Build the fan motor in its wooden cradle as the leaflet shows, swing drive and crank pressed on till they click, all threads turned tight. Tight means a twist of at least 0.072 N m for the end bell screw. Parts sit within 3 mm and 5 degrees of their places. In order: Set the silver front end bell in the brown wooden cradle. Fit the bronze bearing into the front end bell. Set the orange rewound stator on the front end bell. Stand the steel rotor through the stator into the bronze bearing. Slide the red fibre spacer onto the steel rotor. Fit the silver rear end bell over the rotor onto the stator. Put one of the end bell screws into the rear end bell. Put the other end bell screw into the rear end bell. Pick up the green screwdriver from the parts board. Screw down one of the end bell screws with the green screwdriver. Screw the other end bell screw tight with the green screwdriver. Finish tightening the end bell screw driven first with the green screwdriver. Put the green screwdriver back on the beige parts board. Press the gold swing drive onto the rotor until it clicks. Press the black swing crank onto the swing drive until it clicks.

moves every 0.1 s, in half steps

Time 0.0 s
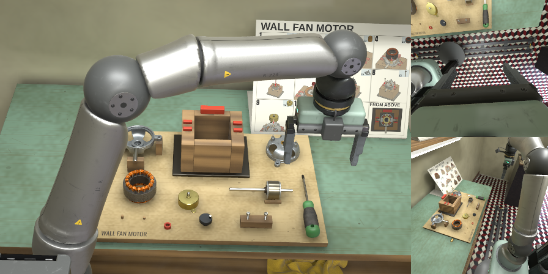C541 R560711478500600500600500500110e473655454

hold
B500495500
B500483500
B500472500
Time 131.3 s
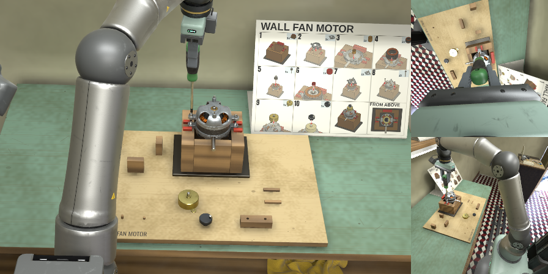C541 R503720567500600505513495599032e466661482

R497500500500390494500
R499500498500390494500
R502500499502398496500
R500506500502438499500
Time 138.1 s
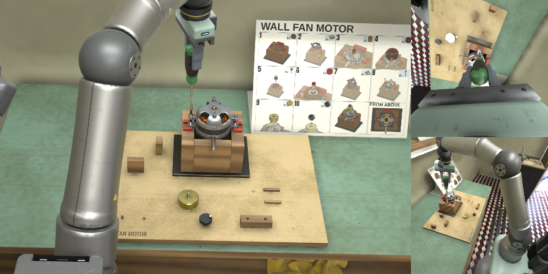C541 R502721567500600506472495596032e467661481

R500506500500612506500
R501506502498612507500
R500506503498612507500
R500506500500612506500
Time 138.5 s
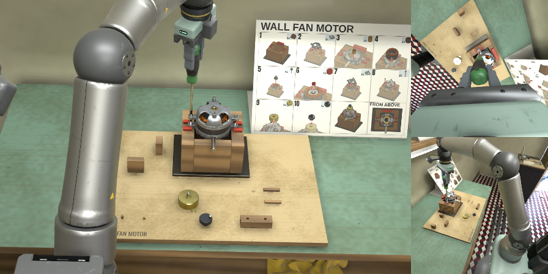C541 R503721567499600506553496584032e465661482

R500506500500612506500e478504511
R501506502498614507500
R498506501497614505500
R500506500498612504500
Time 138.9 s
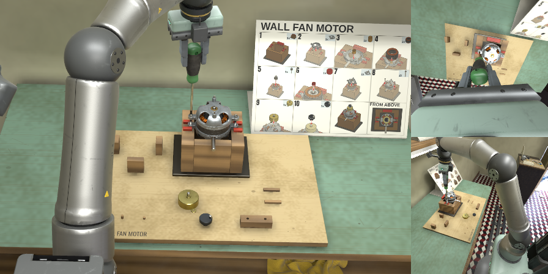C541 R503721567500600505597499526032e461662484

R500506500500612506500
R500506500500612506500
R500506500500612506500
R500506500500612506500
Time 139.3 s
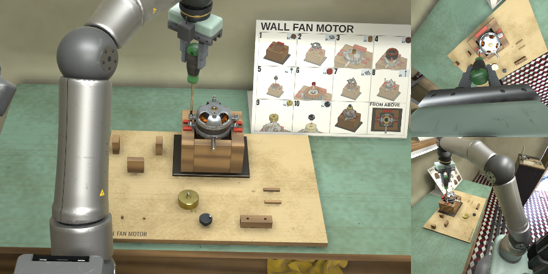C541 R503721567500600506577504437032e458663485

R500506500500612506500e474510516
R500506500500614506500
R498506501498614504500
R500506500500612506500
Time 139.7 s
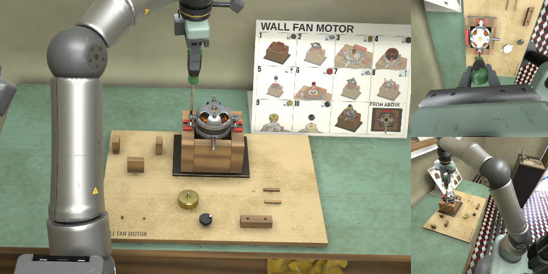C541 R502721567500600505503505400032e453665488

R500506500500612506500
R500506500500612506500
R498506501498606504500
R498506501500566503500e482512515
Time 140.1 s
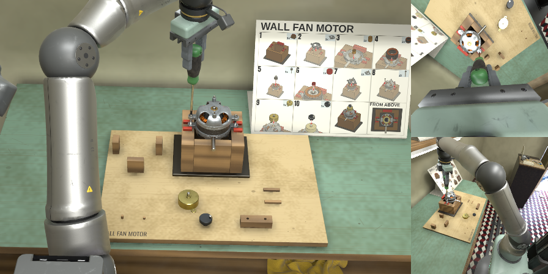C541 R502721567500600505432504426032e449667491

R500506500498524501500
hold
hold
R500498500500494500500
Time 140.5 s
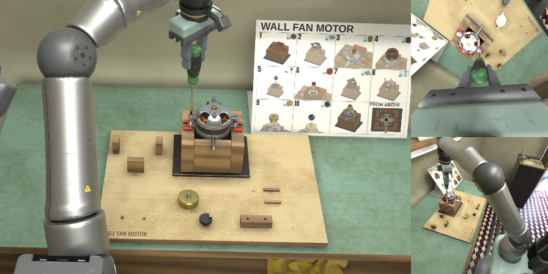C541 R502721567500600505430504429032e448668492

R500490500499480498500
R500488500500444497500
R500494500500408494500
R500498500500394494500
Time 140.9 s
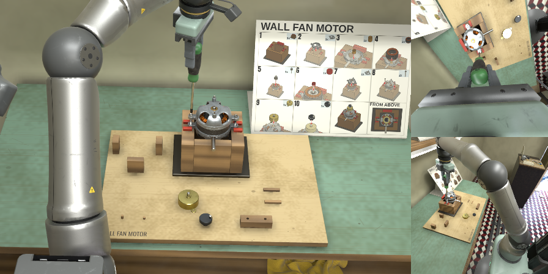C541 R502720567500600505464505407032e451666490

R500500500500390494500
R501500502500390494500
R500500500500392494500
R500500500500390494500e515494493
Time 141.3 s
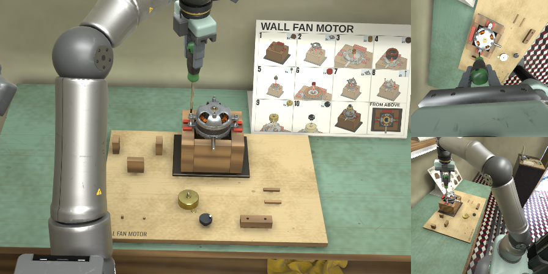C541 R503720567500600505546505411032e455664487

R502498499500390494500
R501500502500390494500
R500500500500390494500
R500498500500390494500
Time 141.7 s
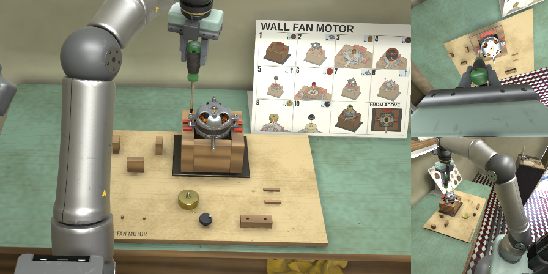C541 R503720567500600505599501486032e459663485

R500498500500392494500
R498500501500392494500
R498500501500390494500
R500500500500390494500
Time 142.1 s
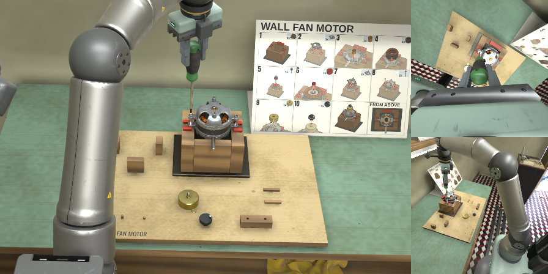C541 R502720567499600505576497564032e463662483

R500500500500390494500e507498496
R499500498500390494500
R497500500500390494500
R502500499502390493500
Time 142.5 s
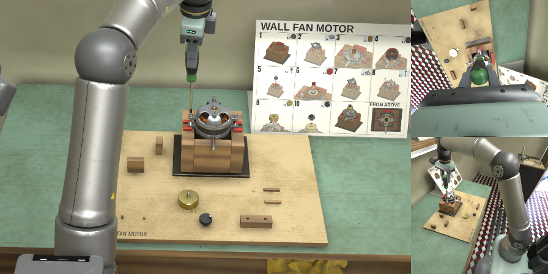C541 R502720567500600505503495600032e465661482

R500500500502392493500
R500500500500392494500
R500500500499398496500
R500506500500436497500
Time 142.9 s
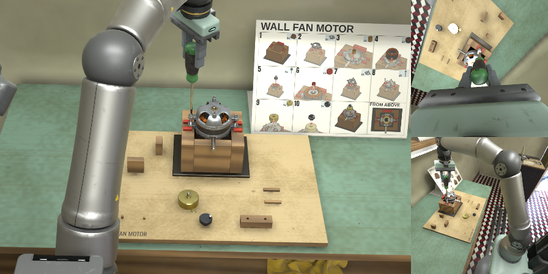C541 R502720567500600505432496574032e469661480

R500510500
R500510500500502500500
R500506500500510500500
R500506500500508500500
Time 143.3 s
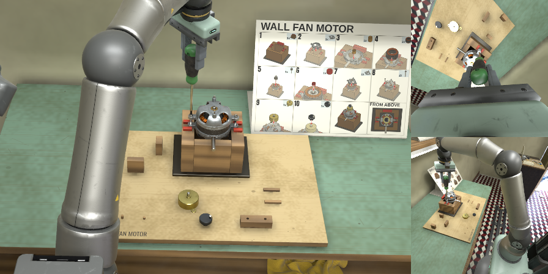C541 R502721567500600505433496574032e469661480

hold
hold
R501506502500548503500
R501506502500594506500
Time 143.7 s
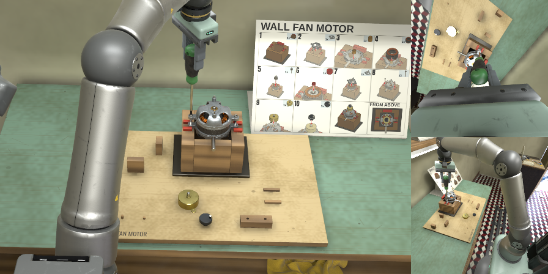C541 R502721567500600506444495583032e468661480

R500506500500610506500
R498506501500612506500e479504510
R501506502500610506500
R500506503497610505500
